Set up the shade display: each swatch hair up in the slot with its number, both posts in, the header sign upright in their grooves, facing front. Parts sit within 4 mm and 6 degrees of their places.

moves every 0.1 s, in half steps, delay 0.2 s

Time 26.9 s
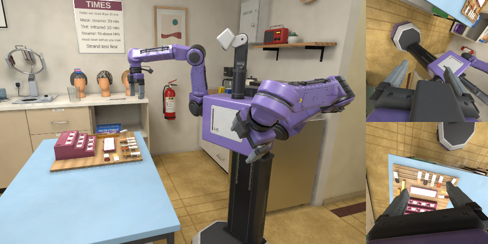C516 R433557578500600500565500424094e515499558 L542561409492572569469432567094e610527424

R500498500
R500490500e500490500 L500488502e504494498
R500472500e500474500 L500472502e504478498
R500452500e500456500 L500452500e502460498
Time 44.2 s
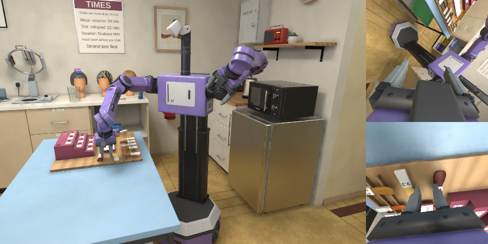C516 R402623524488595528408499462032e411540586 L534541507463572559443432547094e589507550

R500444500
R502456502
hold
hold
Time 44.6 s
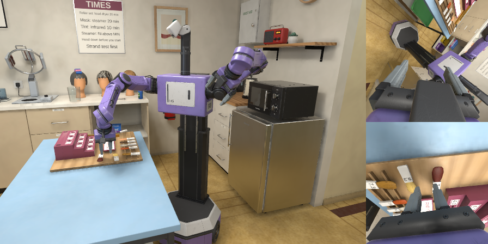C516 R402616523488595528408500462032e411536587 L534541507464572559443432547094e589507550

hold
hold
hold
hold
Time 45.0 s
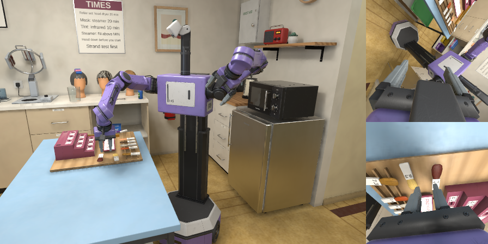C516 R402614523488595529408500462032e411535587 L534542507464572559443432547094e589507550

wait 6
R475502497502506498506
R455504493502514498500
R447502496502522498500
R460500501500524500500
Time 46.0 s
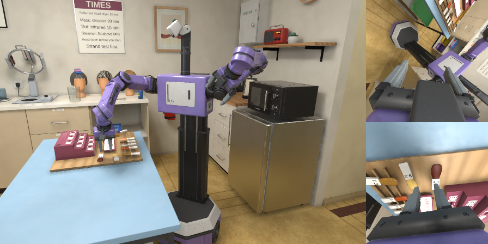C516 R399615523489595529407501464038e411537587 L534542507463572559443432547094e589507550

R476496503498520502500
hold
hold
hold
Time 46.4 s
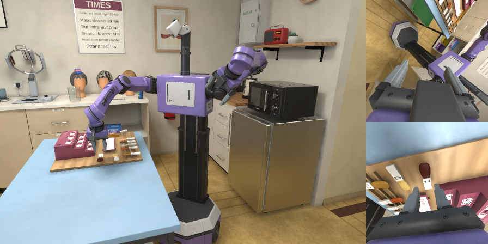C516 R394615523493595530403501474038e410540586 L534542507464572559443432547094e589507550

hold
hold
hold
hold
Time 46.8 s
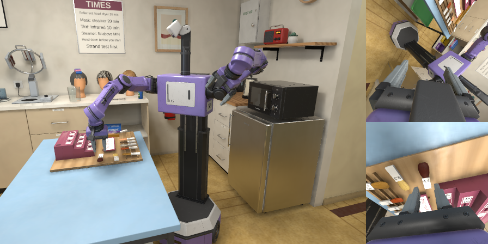C516 R394614523492595530403500475038e410539587 L534542507464572559443432547094e589507550

R500512500
R500524500500502500500
R500538500
R500544500
R500544502
R500536500
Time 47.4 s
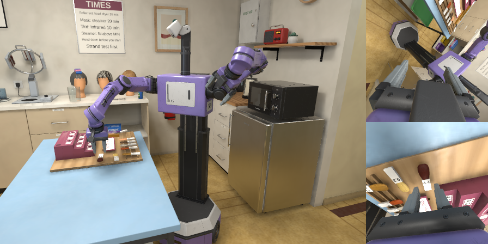C516 R394618523493595530403500476038e411542586 L534542507464572559443432547094e589507550

R500524500
hold
R500506500
hold
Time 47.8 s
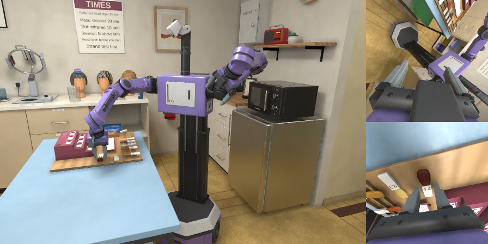C516 R394623523493595530403500476038e412545585 L534542507464572559443432547094e589507550

hold
hold
R500500500500500500463
hold
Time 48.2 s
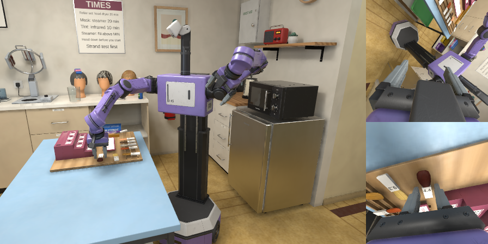C516 R394623523493595530403500476038e412546585 L534542507464572559443432547094e589507550

hold
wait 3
R496470504494502503500
R493440507489504507500
R485416514472510517500e442374559
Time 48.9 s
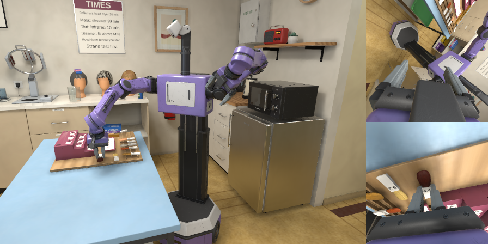C516 R394624523493595530403500476021e411545585 L534542507464572559443432547094e589507550

R480408520457514525500
R475408527441520533500
R471410531433522534500
R468414534427524534500
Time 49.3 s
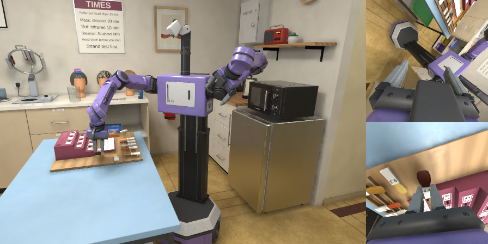C516 R392612524485597517402488481021e403525595 L534542506464572559443432547094e589507550

R464418536427526532500
R456422539427530528500
R448424540426534524500e529402595
R436430539430540522500e541418576
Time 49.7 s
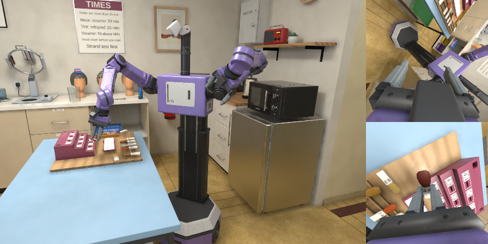C516 R386599529467593484406467503021e401504613 L534542507464572559443432547094e589507550

R428436538434548518500e546434553
R421450531437554515500e547454525
R416464524439560515500e538474500
R419480513440562517500e525496473 L500500500
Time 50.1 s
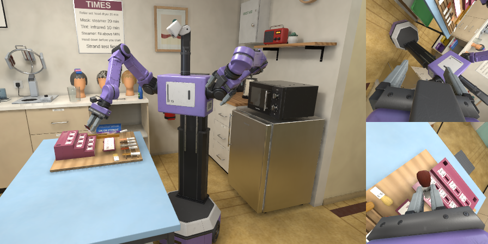C516 R377589535451578461414463535021e407493623 L534541507464572559443432547094e589507550

R422492505440562521500e517514454
R427502498440562523500e511532434
R433510491440560525500
R438520489440558525500
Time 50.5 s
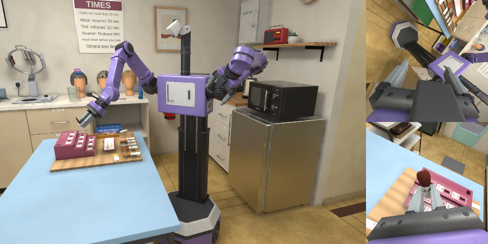C516 R364586537432561458433473569021e410494618 L534541507464572559443432547094e589507550

R444528486443556527500
R456538487452544523500
R468542487468530518500
R483536492481516510500
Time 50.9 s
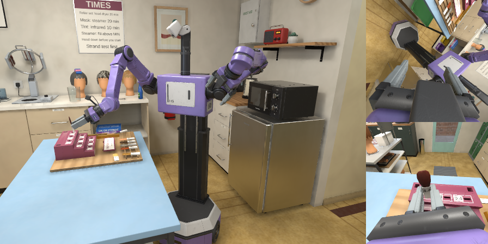C516 R355588536415540466460491591021e412503604 L534541507464572559443433547094e589507550

hold
hold
hold
R500502500
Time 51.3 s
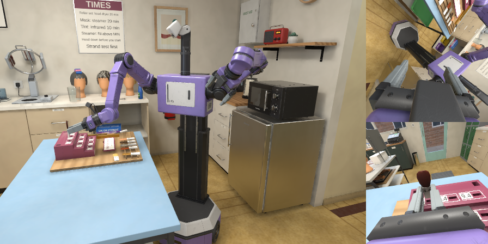C516 R352593534410531471469500595021e413509599 L534541507464572559443432547094e589507550

hold
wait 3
R500510500500502500500e494510497
R500520502498504500500
R500528500
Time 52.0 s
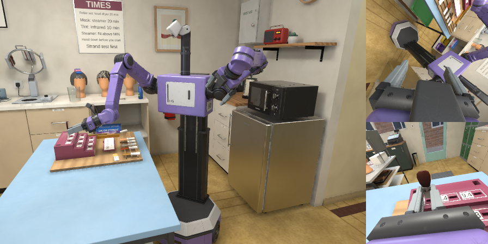C516 R352594534410531471469500595021e413509598 L534541507464572559443432547094e589507550

R500530500
R500530500
R500528500
R500528500
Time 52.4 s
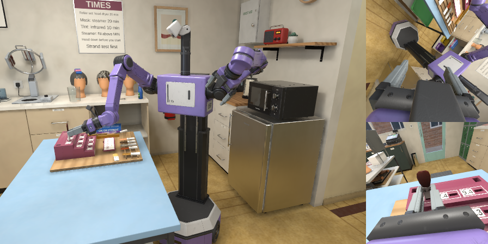C516 R352598534409531472471501596021e412512596 L534541507464572559443432547094e589507550

R500524500
R500516500
hold
hold
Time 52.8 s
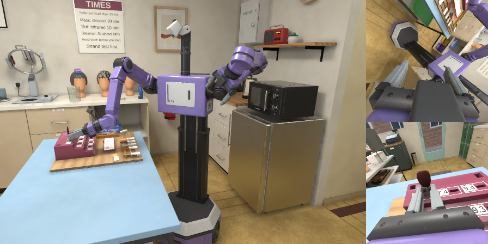C516 R352601534409531472471501596021e412515595 L534541507464572559443432547094e589507550

hold
hold
R500502500500500500512
hold
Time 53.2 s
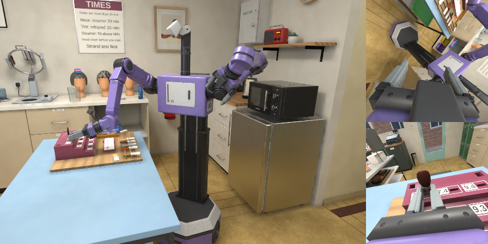C516 R352602534409530472471500596021e413515594 L534541507464572559443432547094e589507550

hold
hold
hold
hold
hold
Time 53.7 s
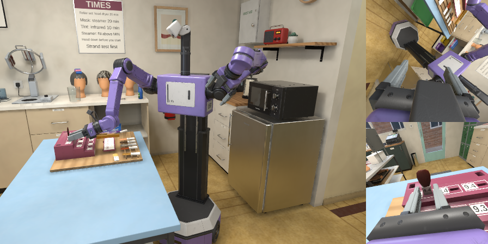C516 R352602534409530472471500596033e413515594 L534541507464572559443432547094e589507550

R523492509502500496504
R550486516503498488500e506462521
R580494527506498467500e495440545
R599508535512496444500
R615524539516494428500
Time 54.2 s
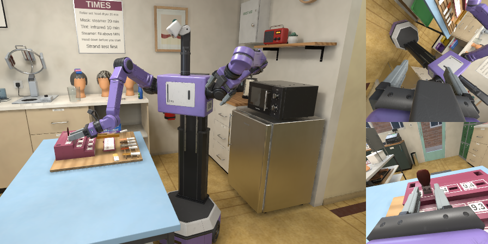C516 R355601535410533472471501596037e413511597 L533542507464572559443432547094e589507550

R629534540519494419500e453448586
R645538538521494415500e449466580
R659536536523496415500e446484571
R671530531525498415500e446500556
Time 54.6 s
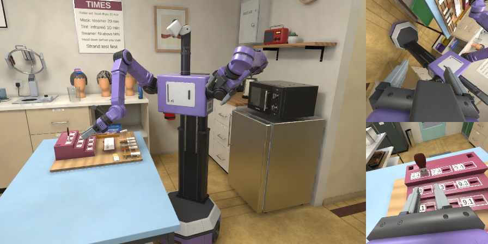C516 R372604542427563474469503595037e408502608 L534541507464572559443432547094e589507550

R676524528529500414500e444518541
R674518523531500414500e443534527
R669514519533500414500e443550512
R656510511531498416500e444562502
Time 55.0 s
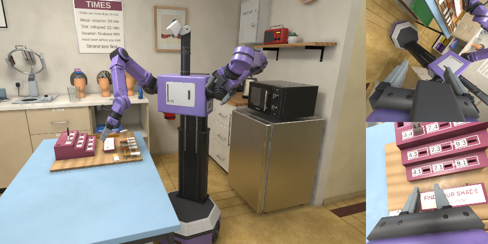C516 R396609547460590484470504595037e400503615 L534541507464572559443432547094e589507550

R642508506529498420500e449570492
R611510502523498435500
R580512499517498452500
R548512499
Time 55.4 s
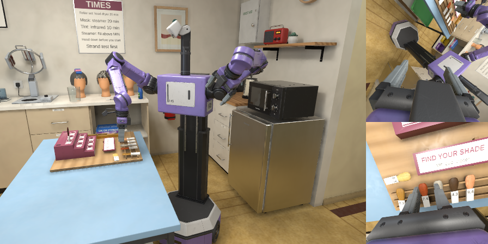C516 R419611549500600500471500596037e393512614 L534541507464572559443432547094e589507550

hold
hold
R504500500500500496500
hold
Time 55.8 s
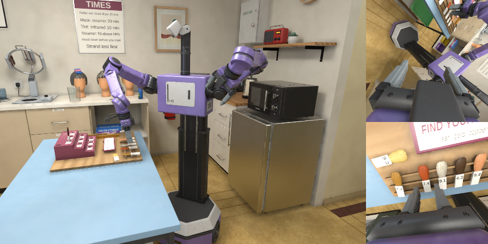C516 R427612548516599505470500595037e391516613 L534541507464572559443432547094e589507550

hold
hold
R500512500
R500524500
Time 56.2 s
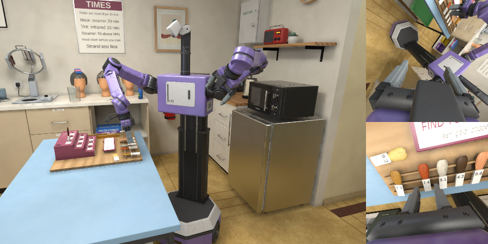C516 R427612548517598505470500595037e391516613 L534541507464572559443432547094e589507550

R500536500
R500544498
R500542500
R500536500
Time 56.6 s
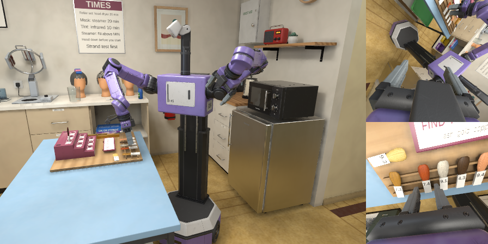C516 R427616548517598505470500595037e391518611 L534541507464572559443432547094e589507550

R500524502
R500514500
R500506500
hold
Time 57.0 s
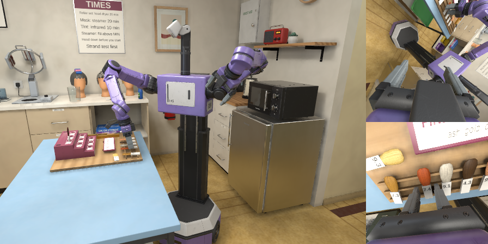C516 R427621548517598505470500595037e391520610 L534541507464572559443432547094e589507550

hold
R500500500500500502463
hold
hold
hold
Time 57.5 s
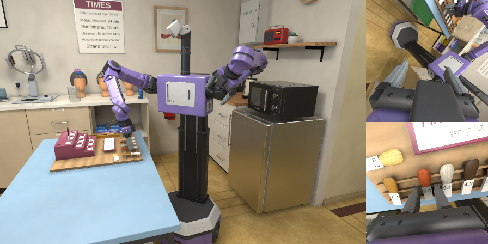C516 R427621548517598505470500595037e391520609 L534541507464572559443432547094e589507550

hold
hold
hold
hold
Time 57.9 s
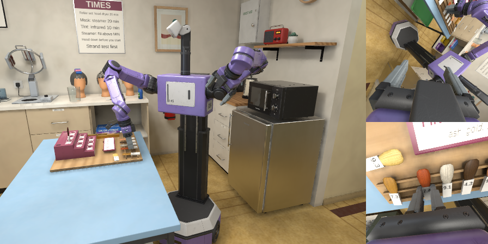C516 R427621548516599505470500595021e391520609 L534541507464572559443432547094e589507550

R488474503498500504500
R472452505496498515500
R436436507490498533500
R403436511486496552500e523426540
R373444514481496567500e533422539
R355452514478496575500e540426534
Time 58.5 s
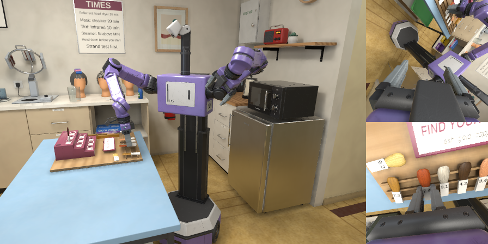C516 R423615549508600502469500595021e393513613 L534541507464572559443432547094e589507550

R345458514477498579500e549430523
R340460512477500581500e555438510
R342460510477502581500e560448495
R344460508477504581500e562460479
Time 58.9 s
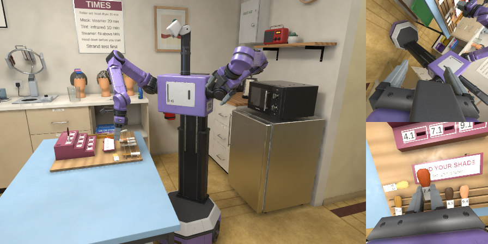C516 R402608551472595491468499595021e398502618 L534541507464572559443432547094e589507550

R346458505475506579500e560476465
R348458505475506579500e555492454
R349456503475504579500e546508444
R355456500475500579500e535526436
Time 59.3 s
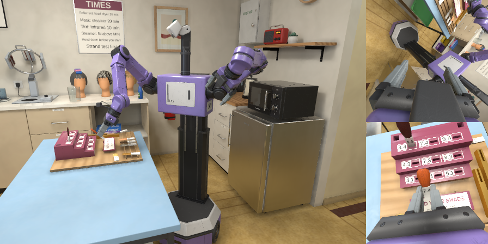C516 R378603552436575482471498596021e407498615 L534541507464572559443432547094e589507550

R365458497477498579500e524542431
R381462493476494573500
R407474492481494561500
R435486491485494544500
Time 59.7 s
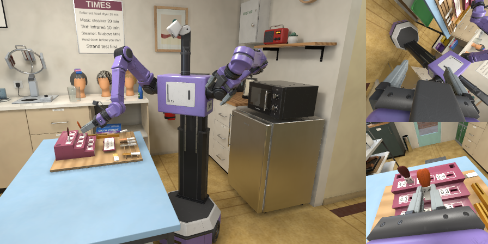C516 R357597552412542476473499596021e411502606 L534541507464572559443433547094e589507550

R463496494
hold
hold
hold
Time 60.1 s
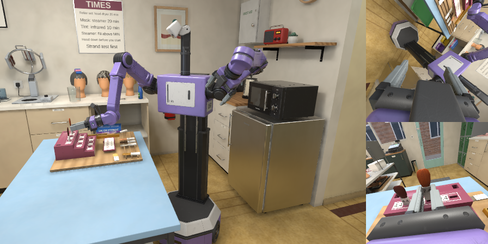C516 R346594551406519471470500596021e411508600 L534541507464572559443432547094e589507550

hold
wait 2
R500508500
R500516502
R500522502
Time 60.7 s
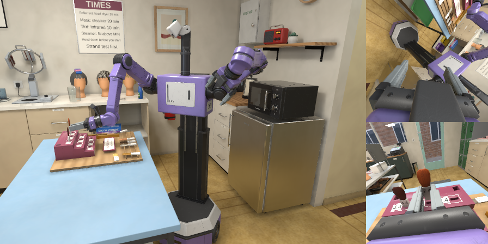C516 R346595551406518471470500595021e411509600 L534541507464572559443432547094e589507550

R500526502
R500528500
R500530500
R500526500
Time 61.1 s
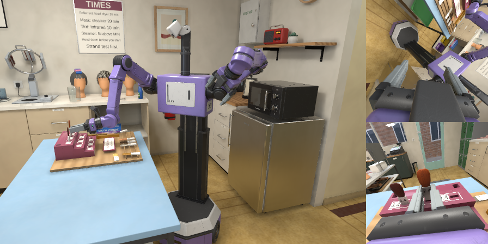C516 R346598551406518471470500595021e411511598 L534541507464572559443432547094e589507550

R500522500
hold
hold
hold
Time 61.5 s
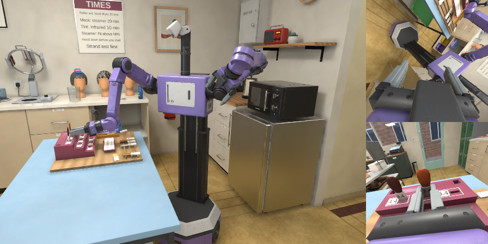C516 R346602551406518471470500595021e411514596 L534541507464572559443432547094e589507550

hold
R500500502500500500512
hold
hold
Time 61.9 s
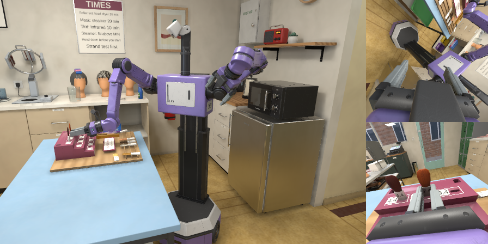C516 R346602551406518471470500595033e411515596 L534541507464572559443432547094e589507550

R500500500
hold
hold
R525494503502500498504e505486506
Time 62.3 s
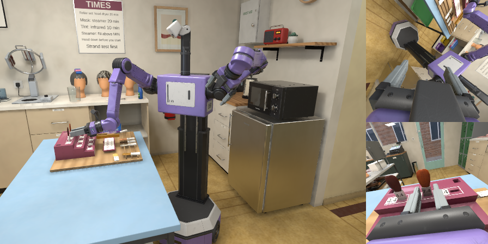C516 R346602551406518471470500595033e411515596 L534541507464572559443432547094e589507550

R551490504505500491500e511472511
R580498493513502472500e511452527
R600510477519504452500e506446538
R618524460523506433500e495450545
